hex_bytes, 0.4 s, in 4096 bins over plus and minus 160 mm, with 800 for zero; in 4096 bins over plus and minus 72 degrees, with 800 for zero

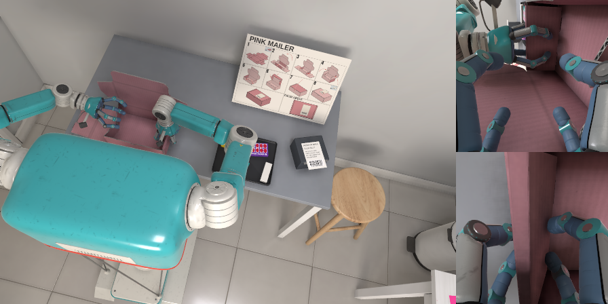R -113 1224 625, 0 100 1, -53 -1 85, 36, tips 0 -21 121, 28 0 122, 0 28 122, -21 0 121. L -293 1148 663, 95 25 -21, -33 68 -66, 76, tips 0 44 123, 45 0 123, 0 -45 123, -44 0 123. Base. Camera 1256, 9 90 42, 99 -10 0

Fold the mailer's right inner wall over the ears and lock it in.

7E97E77FC8078017FED808008367E77B28007DA8007BE7DA8438007DA80080080080080080061480080C8028008008008008008007E7800807800800800
